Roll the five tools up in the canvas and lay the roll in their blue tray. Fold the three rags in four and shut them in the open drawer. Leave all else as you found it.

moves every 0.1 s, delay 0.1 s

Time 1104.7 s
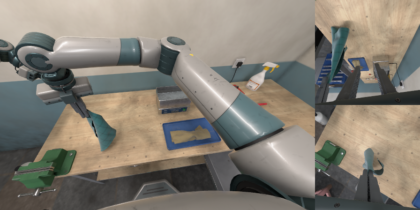C549 R423595321485599505585510552002e513541340 L389593365573569499491511599040e348543280 E492548

R532486519502483497500 L504518496505498495500
R533486519501483496500 L505520495505498494503
R533486519501482496500 L505522495505498493500
R533486519501482497500 L505524495505498493500
R533487520501482497500 L506524495505498494500
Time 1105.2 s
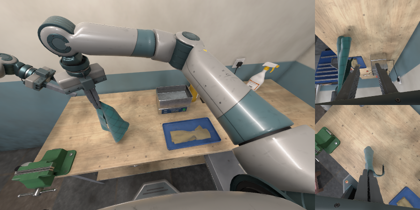C549 R435590328488599504572506569002e524539345 L390601364578563505489506599043e345549275 E492548

R533488520501483497500 L506523495505498494500
R532489519501483497500 L507522494504498494500
R531490518501483497500 L507521494503498494500
R529491518501483497500e521496504 L507519494502499495500e500512499
R528492518500484497500e520493503 L509518494502500495500
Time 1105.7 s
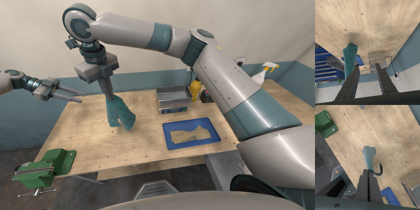C549 R448586337491600503552502585002e536538348 L392611362583555511487501599043e342557270 E492548

R528492518500483497500e522488502 L512517494501500495500
R529492519500483497500e524485501 L516518492501500495500
R529493519501481497500e523489501 L520517491501500496500
R529493519500481497500e521496502 L523518491501500496500
R529494519500481497500e520499502 L525517491501500496500
